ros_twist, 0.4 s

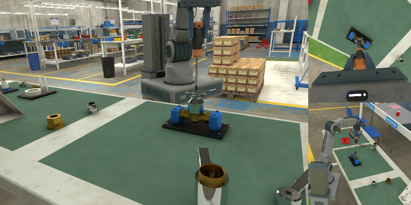R 460 -254 299, -1 0 -100, -44 -90 0, 31. Base. Camera 964 -731 325, -80 51 -32, 54 84 -4

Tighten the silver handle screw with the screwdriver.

twist: {linear: {x: -0.002, y: -0.002, z: 0.019}, angular: {x: 0.01, y: 0.00, z: 1.33}}
gripper: {position: 0.021}
cmd_vel: {linear: {x: 0.000, y: 0.000}, angular: {z: 0.000}}
